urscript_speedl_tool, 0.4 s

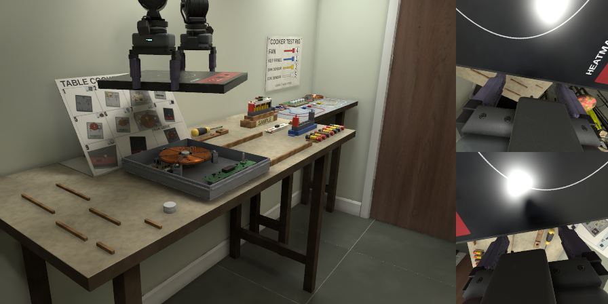R -100 121 1244, 2 100 2, -97 1 25, 94. L -181 122 936, 0 100 -3, 97 0 -25, 94. Base. Camera 1195, 0 30 95, 100 -2 0

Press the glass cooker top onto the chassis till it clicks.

speedl(in_tool([0.000, 0.000, 0.000, 0.00, 0.00, 0.00]), a=5) # right
rq_move(0) # right
speedl(in_tool([0.000, 0.000, 0.000, 0.00, 0.00, 0.00]), a=5) # left
rq_move(0) # left
set_base([-0.009, -0.020, -0.079])
